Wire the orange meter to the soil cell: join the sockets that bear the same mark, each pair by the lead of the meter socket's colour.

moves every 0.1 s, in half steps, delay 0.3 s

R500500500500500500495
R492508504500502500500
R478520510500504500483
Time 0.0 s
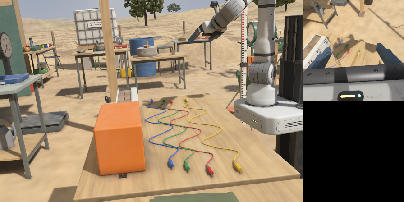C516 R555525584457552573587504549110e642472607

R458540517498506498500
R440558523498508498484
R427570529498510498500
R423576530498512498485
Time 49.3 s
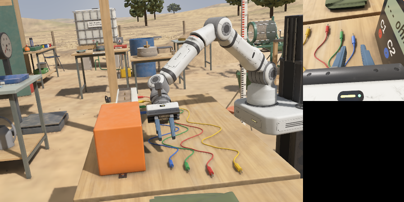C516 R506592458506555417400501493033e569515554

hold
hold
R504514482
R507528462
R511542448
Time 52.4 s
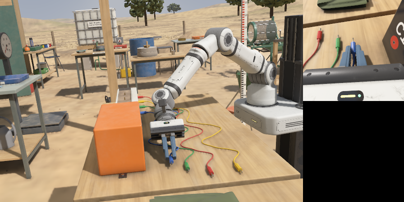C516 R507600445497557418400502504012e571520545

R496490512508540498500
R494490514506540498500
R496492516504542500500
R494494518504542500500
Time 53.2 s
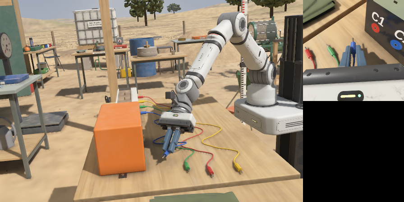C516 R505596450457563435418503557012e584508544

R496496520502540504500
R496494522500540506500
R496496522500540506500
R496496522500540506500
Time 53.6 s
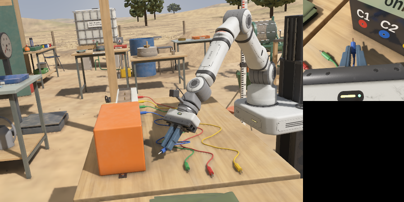C516 R504596453440563451437500578012e589506542

R496496520498542506500
R496496520498542508500
R498494520498538508500
R498494520498534508500
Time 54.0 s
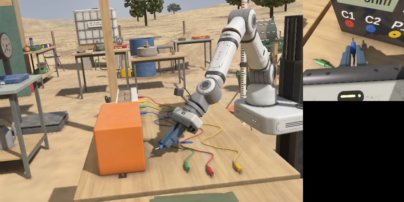C516 R503595458427561469461499592012e592508538

R498494518498528506500
R500498514498520506500
R500496510500512504500
hold
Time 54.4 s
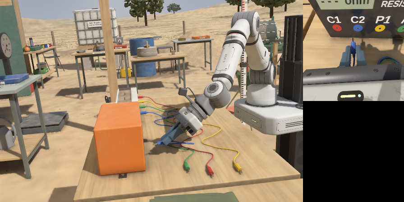C516 R503594462418556488485500599012e593511534

R500500502500502500500
hold
hold
R480498496500498500500
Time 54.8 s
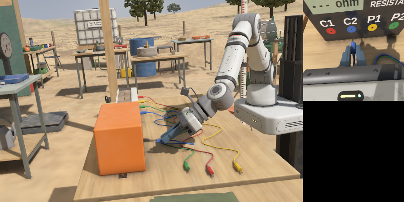C516 R503593463416554494493500600012e594511533

R462496493
R458498493
R470498495
R480498498
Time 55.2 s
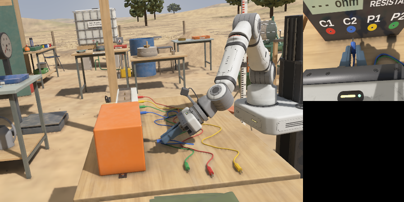C516 R500593463416554494492500600012e592513533

R480498498
R480500498
R478500500
R474500499
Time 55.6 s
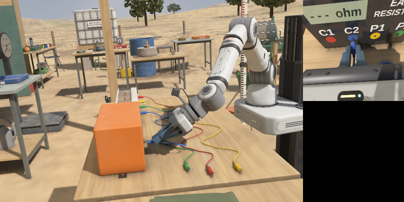C516 R495593462416555494492500600012e589515533

R474498499
R470500499
R472500499
hold
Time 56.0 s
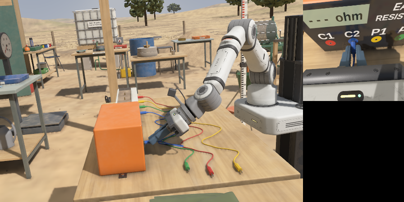C516 R492593462417555494492500600011e588517533

hold
hold
R492498500
R502498502
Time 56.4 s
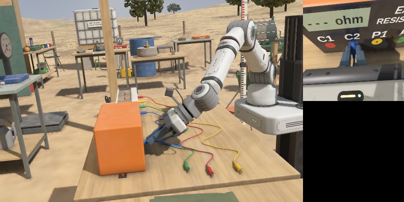C516 R491593462417556494492500600011e587518533

R504498502
hold
hold
R504498502500500500522
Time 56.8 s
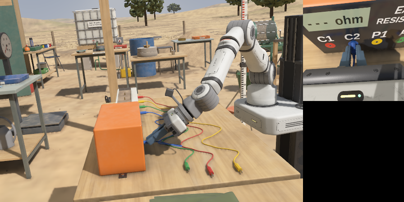C516 R491593462417555493492500600012e587517533

hold
hold
hold
R502498500
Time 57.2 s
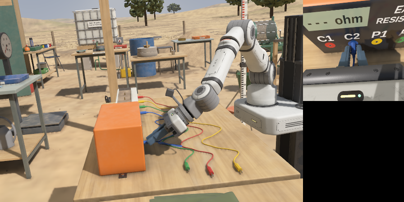C516 R491593462417555493492500600024e588516533

R512484500
R520468500500498500500
R526460499502484498500
R526464497504470496500
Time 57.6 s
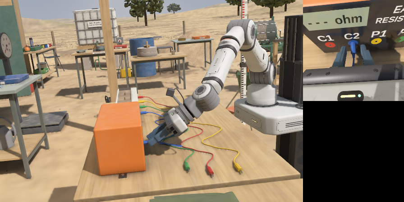C516 R492592462417555493492500600034e588516533

R528468497504462494500
R530470497502462494500
R534472495502460496500
R536476495502460496500
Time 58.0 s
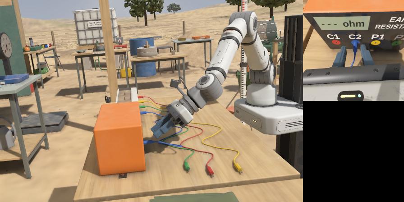C516 R497585461420557481476498597034e592507539

R540478497502460496500
R540480499502460496500
R544484499502460496500
R546488499502460498500
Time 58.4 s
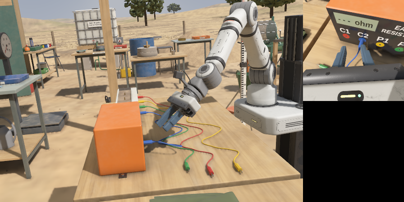C516 R504580461429559461450498587034e595498547

R548494499502460498500
R548496499502460496500
R548502499500460496500
R546508501500462496500
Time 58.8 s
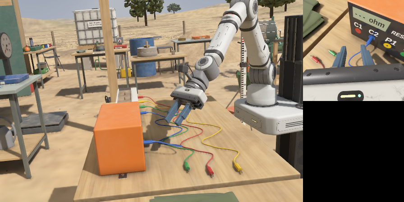C516 R513577460443561444428497570034e597493554

R538522503500460496500
R526532501500460496500
R508542498498460494500
R494542490496462496500
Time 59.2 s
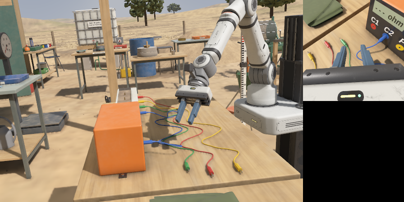C516 R522579460462562432412498548034e597491558

R486540486492462498500
R484532480490462500500
R486524478490464502500
R486518478490468502500
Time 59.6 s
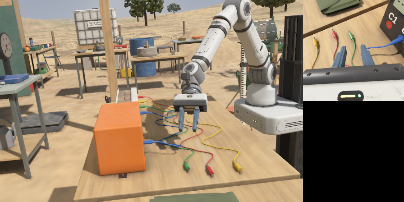C516 R522587459483561423403501523034e587497556

R490512480492478502500
R490508484494486502500
hold
hold
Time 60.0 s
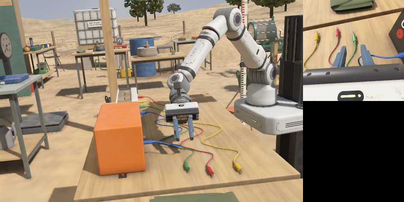C516 R519591454500556417400501501034e578506553

R500498500
hold
hold
R500514476500496500500
R501530452500494500500
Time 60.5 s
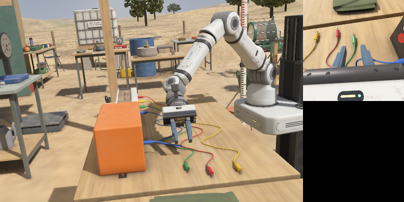C516 R519592453502555417400500498034e577508552

R501546436500492500500
R501546440
R503540454500496500500
R503534468
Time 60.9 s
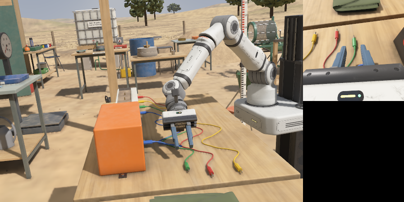C516 R519597445505555417400500495034e575514547

R500522484
R500514494
R500508498
hold
